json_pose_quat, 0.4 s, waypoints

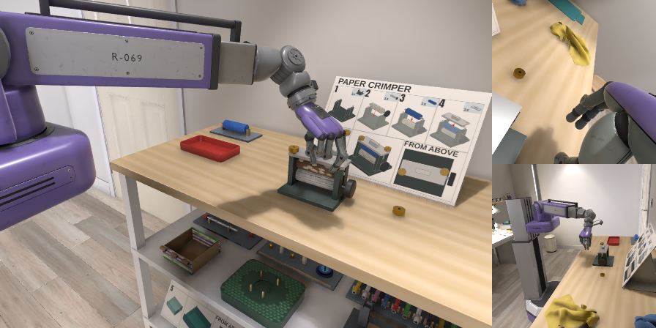R 498 -388 137, 1 0 -100, -28 -96 0, 40, tips 15 20 121, 24 75 123, 7 75 122, -8 32 78, -18 33 71. Base. Camera -155 -558 421, 79 45 -41, 50 -87 1
{"arm": {"position": [0.498, -0.388, 0.137], "rotation": [0.001, 0.990, -0.141, 0.005], "gripper": 0.040, "thumb": [0.015, 0.020, 0.121], "index": [0.024, 0.075, 0.123], "middle": [0.007, 0.075, 0.122], "ring": [-0.008, 0.032, 0.078], "little": [-0.018, 0.033, 0.071]}, "base": [0.000, 0.000, 0.000]}

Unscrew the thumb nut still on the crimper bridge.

{"arm": {"position": [0.556, -0.311, 0.172], "rotation": [0.001, 0.919, -0.395, 0.001]}}
